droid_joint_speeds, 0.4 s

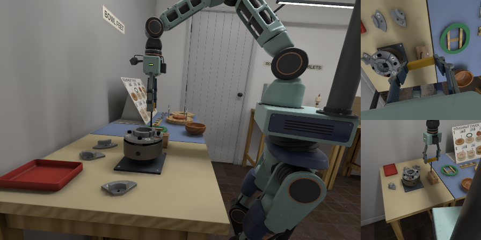R joints 14 35 37 101 -25 53 -166, 511 114 171, -1 0 -100, 33 -94 0, 79. Torso joints 433. Base. Camera 201 704 268, 29 -93 -22, -95 -31 8

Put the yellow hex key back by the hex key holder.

[0.00, 0.04, -0.02, 0.01, -0.03, -0.05, 0.00, 0.50, 0.000, 0.000, 0.000, 0.000]
